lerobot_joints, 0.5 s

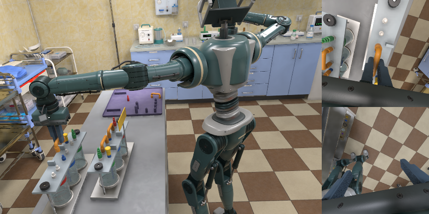R joints 31 106 -7 125 -64 102 -148, 281 -386 340, 0 0 -100, 0 -100 0, 110. L joints 53 111 -66 53 -72 88 -94, 140 781 247, 1 -1 -100, 62 78 0, 10. Torso joints 482. Base. Camera -671 917 731, 71 -54 -46, -63 -78 -5
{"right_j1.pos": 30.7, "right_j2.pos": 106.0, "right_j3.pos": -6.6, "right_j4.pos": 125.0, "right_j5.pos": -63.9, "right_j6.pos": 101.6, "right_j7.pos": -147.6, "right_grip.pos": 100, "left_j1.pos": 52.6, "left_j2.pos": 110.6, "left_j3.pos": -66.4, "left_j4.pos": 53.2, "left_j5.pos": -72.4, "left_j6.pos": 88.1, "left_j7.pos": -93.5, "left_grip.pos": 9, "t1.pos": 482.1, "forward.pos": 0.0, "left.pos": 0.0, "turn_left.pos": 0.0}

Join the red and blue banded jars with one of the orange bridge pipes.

{"right_j1.pos": 30.6, "right_j2.pos": 106.0, "right_j3.pos": -6.5, "right_j4.pos": 125.0, "right_j5.pos": -63.9, "right_j6.pos": 101.6, "right_j7.pos": -147.5, "right_grip.pos": 100, "left_j1.pos": 53.9, "left_j2.pos": 107.3, "left_j3.pos": -72.8, "left_j4.pos": 45.6, "left_j5.pos": -70.3, "left_j6.pos": 84.8, "left_j7.pos": -99.8, "left_grip.pos": 0, "t1.pos": 482.1, "forward.pos": 0.0, "left.pos": 0.0, "turn_left.pos": 0.0}
